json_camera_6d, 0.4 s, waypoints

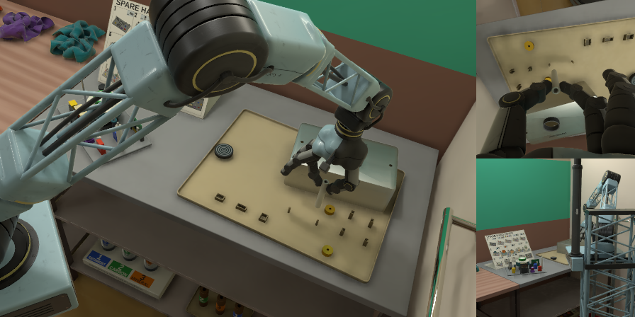R 211 59 1108, -13 67 73, -79 -51 33, 10, tips 0 -18 175, 30 95 176, 0 16 177, -30 99 175. Base. Camera 1823, 9 -69 -72
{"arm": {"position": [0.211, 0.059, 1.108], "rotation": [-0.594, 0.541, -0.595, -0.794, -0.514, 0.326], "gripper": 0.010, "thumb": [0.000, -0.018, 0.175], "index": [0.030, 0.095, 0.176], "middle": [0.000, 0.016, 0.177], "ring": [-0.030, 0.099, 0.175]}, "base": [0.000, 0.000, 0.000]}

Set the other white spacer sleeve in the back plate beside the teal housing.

{"arm": {"position": [0.122, 0.003, 1.129], "rotation": [-0.595, 0.540, -0.596, -0.794, -0.513, 0.327], "gripper": 0.000, "thumb": [0.000, -0.011, 0.173], "index": [0.030, 0.095, 0.176], "middle": [0.000, 0.005, 0.174], "ring": [-0.030, 0.097, 0.176]}, "base": [0.000, 0.000, -0.001]}
